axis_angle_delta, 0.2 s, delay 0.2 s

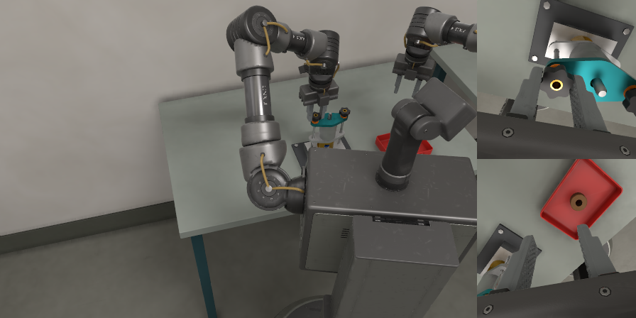R 600 -143 232, 0 0 -100, -30 -95 0, 46. L 494 142 199, 0 0 -100, 40 -92 0, 31. Base. Camera -578 223 1172, 66 11 -74, 12 -99 -4

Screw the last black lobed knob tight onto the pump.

right position: 0.0 0.0 0.0
left position: 0.0 0.0 -0.2; rotation: 0.03 0.05 1.00 1.0; gripper: 4.5
base: 0.0 0.0 0.0
